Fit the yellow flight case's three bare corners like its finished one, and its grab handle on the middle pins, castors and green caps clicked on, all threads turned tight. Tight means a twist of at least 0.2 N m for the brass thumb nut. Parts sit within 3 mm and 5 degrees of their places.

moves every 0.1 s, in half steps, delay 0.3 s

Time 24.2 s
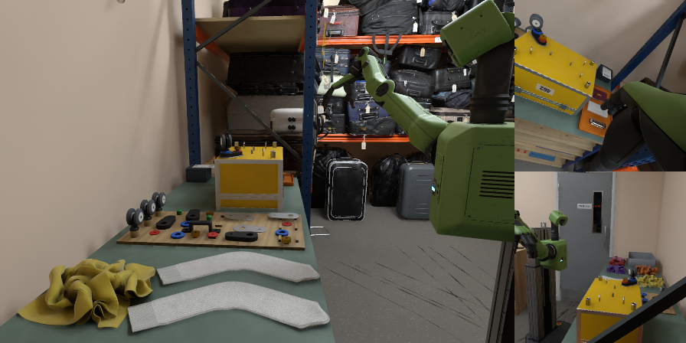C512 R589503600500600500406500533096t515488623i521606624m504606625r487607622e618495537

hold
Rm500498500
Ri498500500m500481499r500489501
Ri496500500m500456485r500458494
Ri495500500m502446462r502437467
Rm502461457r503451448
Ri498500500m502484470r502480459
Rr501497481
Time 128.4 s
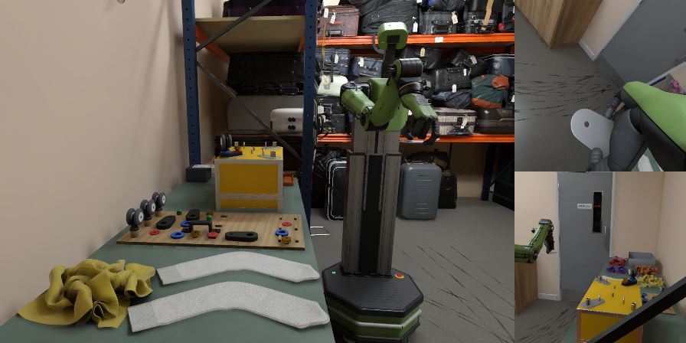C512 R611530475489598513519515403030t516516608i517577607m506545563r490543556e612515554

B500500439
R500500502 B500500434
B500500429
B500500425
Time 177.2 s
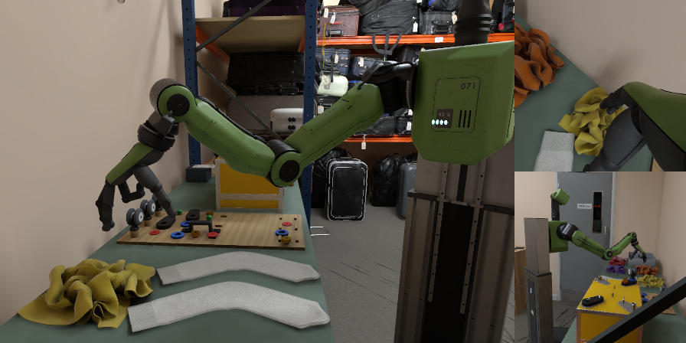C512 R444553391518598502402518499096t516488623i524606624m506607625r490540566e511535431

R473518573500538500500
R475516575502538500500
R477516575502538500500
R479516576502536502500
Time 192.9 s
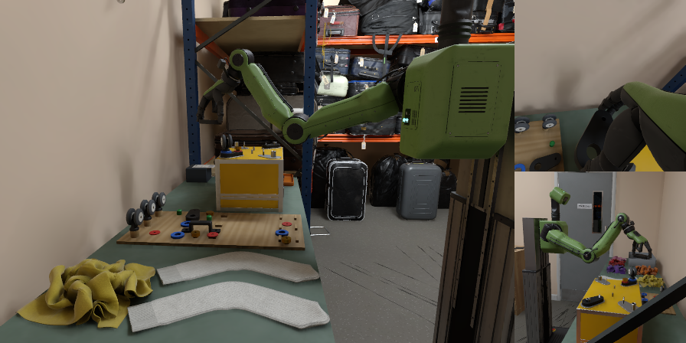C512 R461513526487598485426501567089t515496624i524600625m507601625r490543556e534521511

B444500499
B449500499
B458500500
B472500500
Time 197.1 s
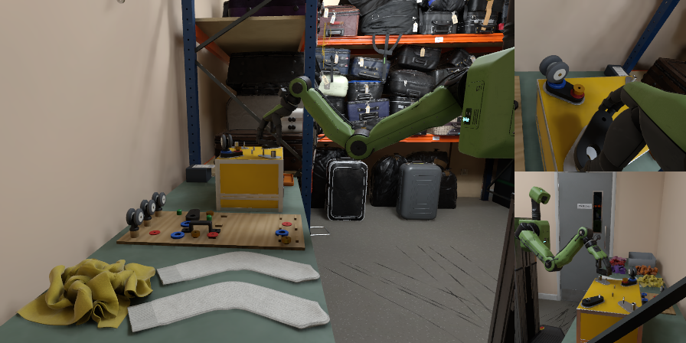C512 R511534545486598489436499577089t515496624i524600625m506600626r490543556e588535520

R500512498
R500512500
hold
Rt500533500m502486500
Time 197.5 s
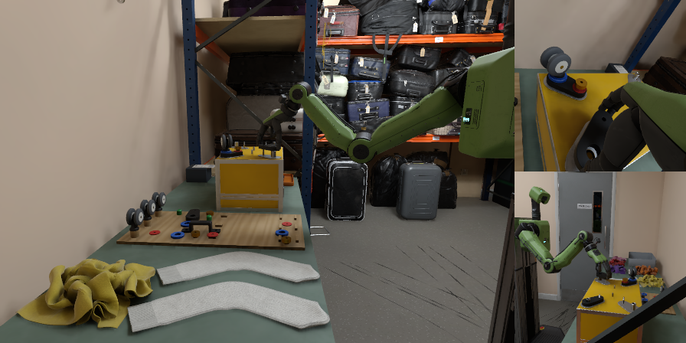C512 R511538545486599490436499577089t515496624i524600625m506600626r490543556e590538519

R500498500
hold
hold
R500502500
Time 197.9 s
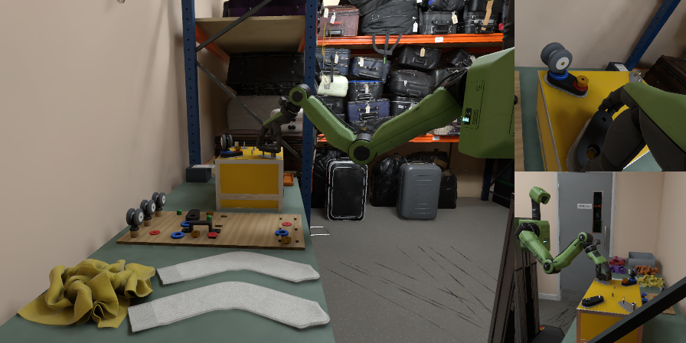C512 R511540545486599490436499577089t515496624i524600625m506600626r490543556e591539519

R500508500
R500516500
R500520500
R500516500
R500510500
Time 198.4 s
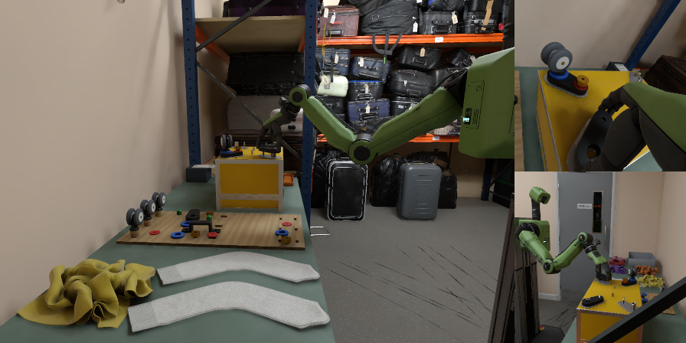C512 R511541545486599490436499577089t514496624i524599625m506600626r490543556e591539519

R500506500
hold
hold
hold
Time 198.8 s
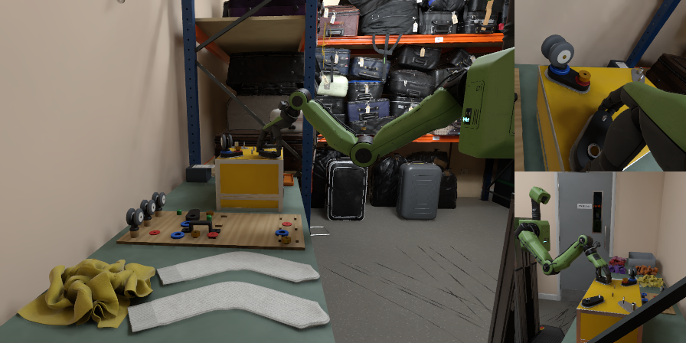C512 R511544545486599490436499577089t514496624i524599625m506600626r490543556e592541519

hold
Rt501517501i498491501m501493500
Rt499500500i500499500m500499500
Rt500498500i500501500m500501500
Rt500497500i500502500m500502500
Rt500498500i500503500m500504500
Rt500495499i500505499r500499502
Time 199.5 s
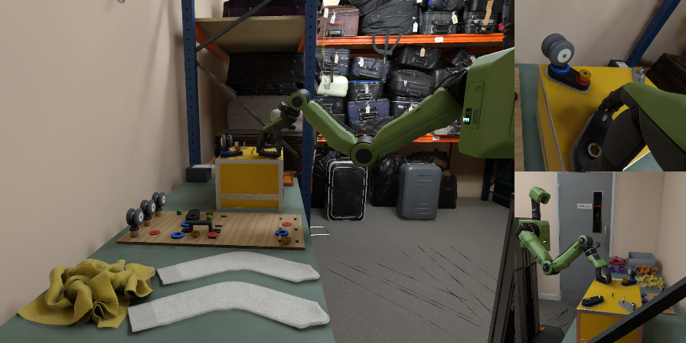C512 R511544545486599490436499577091t515495624i524600625m506601626r490543556e592541519

Ri500503500r500498506
Rt501498500r500497507
Rr500498506
Rr500500504
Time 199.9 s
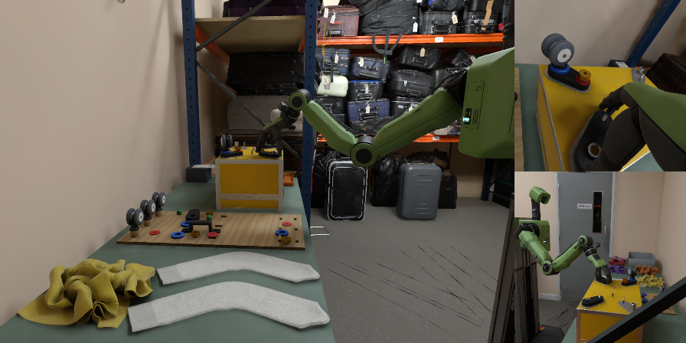C512 R511544545486599490436499577096t514489623i524605624m506605626r490542557e592541519

Rm500501500r500500503
hold
R500496500r500500501
R500490500
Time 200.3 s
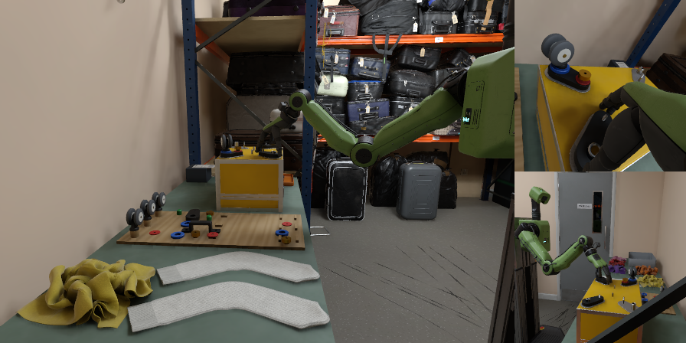C512 R511544545486599490436499577096t515488623i524606624m506605626r490540565e592541519

R500472500
R500452500
R500446500
R500456500
R500474500
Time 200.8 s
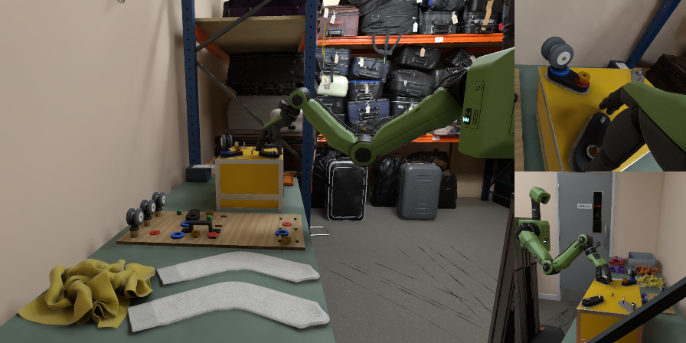C512 R511542545486599490436499577096t515488623i524606624m506606626r490540566e591540519

hold
R500498500
hold
hold
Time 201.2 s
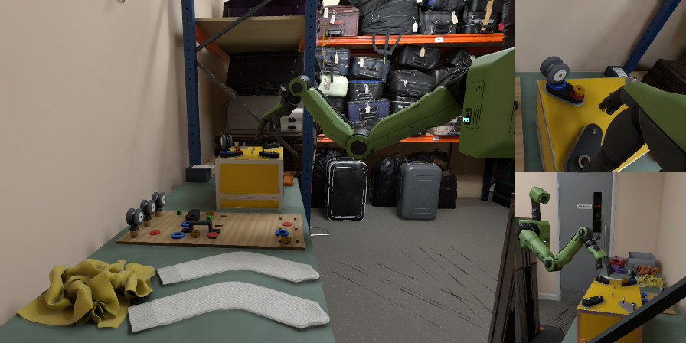C512 R511532545486598490436499577096t515488623i524606624m506606626r490540566e588534520

hold
R500490500t500508501i499489501m500492500
R500474500t500511501i499485501m500488500
R500450500500500500500t500512500i500487500m500489499
R500432498498498500500t500512500i500489500m500489500
R500422498498498502500t500512500i500495500m500488500
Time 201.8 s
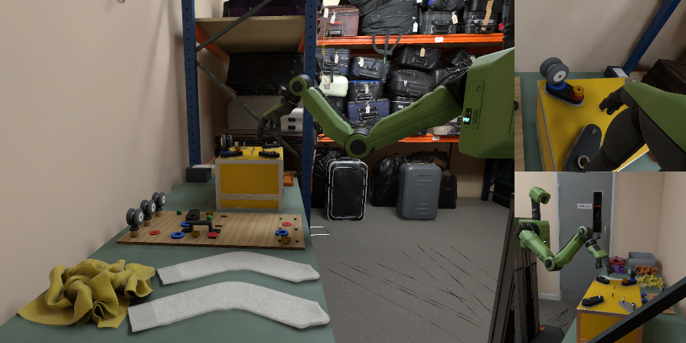C512 R511531545486598490436499576096t515491624i524602625m506604626r490540566e587534520

R500424500t500506500i500495500m500495500
R502444500t500505500i500497500m500495500
R502468500t500504500m500498500
R500488500500500500500t500513499i500494500m500493499r500500498
